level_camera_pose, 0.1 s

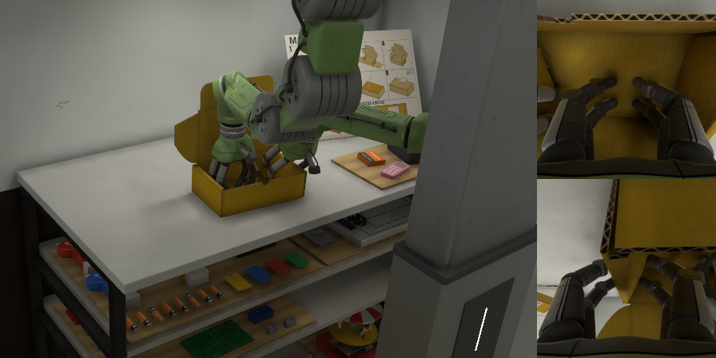R 92 790 1615, -29 83 47, -84 1 -54, 41, tips 18 -22 147, 18 35 147, -18 26 147, -18 -21 147. L -21 810 1524, 6 100 6, -84 8 -53, 20, tips 19 15 143, 18 -21 146, -18 -21 147, -18 16 144. Base. Camera 826, 3 45 89, 100 -8 0
R523698654471583547416501446041t500500500i500500500m500500500r500500500 L495702631506600506416508447020t500500500i500500500m500500500r500500500 B500500500

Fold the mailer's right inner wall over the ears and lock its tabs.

R523699653479591535416501446043t500498500i500500499m500499500r500498500 L495706630507600506416509447025t500505503i500501500r500504502
